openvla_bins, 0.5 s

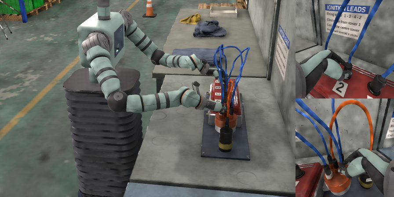R 331 50 1589, 48 27 83, 81 22 -54, 1, tips 14 31 104, 13 52 105, 6 38 52. L 411 -84 1871, 47 81 -33, -83 28 -49, 6, tips 14 -27 104, 14 -54 105, 6 -38 53. Base. Camera 1729, -4 -89 -45

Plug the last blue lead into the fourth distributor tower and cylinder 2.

128 127 127 128 128 128 0 124 101 143 123 155 144 128 128 128 127 128 128 128 128 128 19 124 157 143 123 100 143 128 128 128 128 128 128
